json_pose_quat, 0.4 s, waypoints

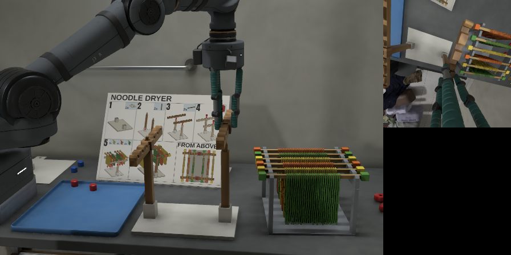R 515 454 277, 1 1 -100, 50 87 1, 34. Base. Camera 625 -713 581, -16 95 -26, 99 16 -2
{"arm": {"position": [0.515, 0.454, 0.277], "rotation": [0.003, 0.259, 0.966, 0.004], "gripper": 0.034}, "base": [0.000, 0.000, 0.000]}

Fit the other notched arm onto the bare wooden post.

{"arm": {"position": [0.513, 0.454, 0.259], "rotation": [0.006, 0.259, 0.966, 0.002], "gripper": 0.000}}
